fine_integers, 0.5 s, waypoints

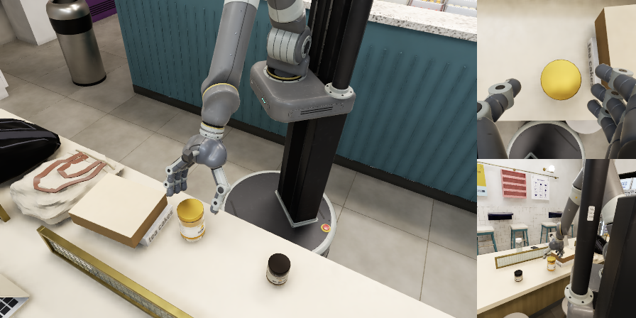R 446 353 900, 33 31 -89, 67 -74 0, 103, tips 0 -64 176, 30 62 178, 0 62 178, -30 62 178. Camera 513 939 1574, -22 -70 -68, -96 28 2
44594,35281,89969,-27038,-10470,-6488,10335,0,-6450,17618,3034,6215,17799,0,6215,17799,-3034,6215,17799

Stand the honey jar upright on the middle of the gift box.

46294,35466,82675,-27097,-10216,-6613,9794,0,-6044,17624,3034,5828,17796,0,5828,17796,-3034,5828,17796
